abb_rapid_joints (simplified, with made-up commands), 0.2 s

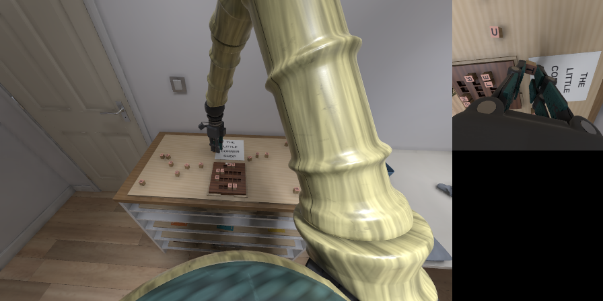R joints 143 -3 -1 108 5 -35 134, 717 -216 104, 0 0 -100, 67 -74 0, 19. Torso joints 624. Head -22 41. Camera 128 -32 620, 70 -28 -66, -37 -93 0
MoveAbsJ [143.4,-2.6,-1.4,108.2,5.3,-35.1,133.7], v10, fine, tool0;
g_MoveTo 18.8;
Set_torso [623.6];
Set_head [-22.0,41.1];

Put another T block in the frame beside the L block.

MoveAbsJ [147.1,0.1,-0.4,116.1,0.9,-31.3,127.0], v300, fine, tool0;
g_MoveTo 0.0;
Set_torso [624.7];
Set_head [-21.8,41.1];
